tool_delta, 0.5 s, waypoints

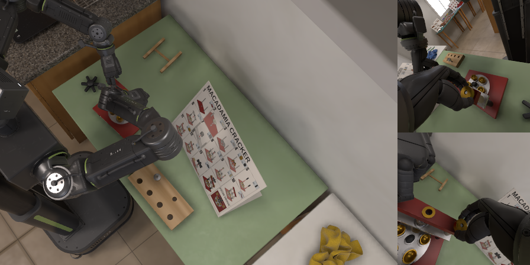R -165 1382 591, -2 100 0, 81 2 59, 22, tips 12 22 104, 20 56 106, 5 57 105, -8 36 47, -18 35 42. L -270 1382 689, -1 100 1, -28 -1 96, 22, tips 14 -22 104, 19 -57 106, 5 -56 105, -8 -36 47, -18 -35 43. Base. Camera 1550, 4 94 33, 100 -4 0

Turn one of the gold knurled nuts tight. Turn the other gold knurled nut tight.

R500501499498499540485t501515496i499494499m500493498r500501500l500500500 L501500500502500541485t500487497i499509498m500507498r500501500l500500500 B500500500
